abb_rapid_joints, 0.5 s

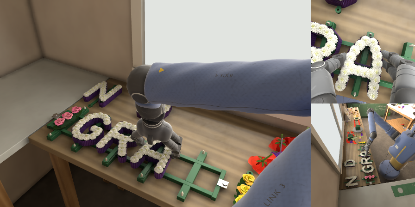R joints 135 40 -124 128 -67 4 -92, 689 -213 47, 36 -3 -93, -10 -100 -1, 92, tips 0 -55 176, 15 58 178, -15 61 178. Torso joints 451. Base. Camera 59 -315 683, 80 14 -58, 19 -98 2
MoveAbsJ [135.4,40.4,-124.2,127.9,-66.6,3.9,-92.1], vmax, fine, tool0;
g_MoveTo 92.5;
Set_thumb [0.0,-55.2,176.1];
Set_index [15.2,58.2,177.8];
Set_middle [-15.2,61.3,177.6];
Set_torso [450.8];
Set_base [0.0,0.0,0.0];

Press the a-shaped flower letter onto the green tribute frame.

MoveAbsJ [135.6,40.8,-123.8,127.8,-66.9,4.7,-92.3], vmax, fine, tool0;
g_MoveTo 90.4;
Set_thumb [0.0,-55.8,176.3];
Set_index [15.2,58.8,178.6];
Set_middle [-15.2,61.8,178.3];
